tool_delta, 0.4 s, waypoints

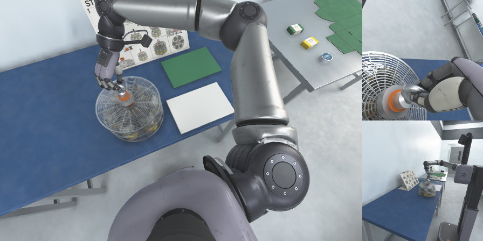R -193 404 286, 1 100 0, -49 1 -87, 0, tips 12 36 104, 16 43 105, 3 41 104, -10 52 102. Base. Head -24 67. Camera 645, 0 92 39, 100 0 0

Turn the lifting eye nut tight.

R500502498500500531500t505529483i500481491m501492497r500494498 B500500500
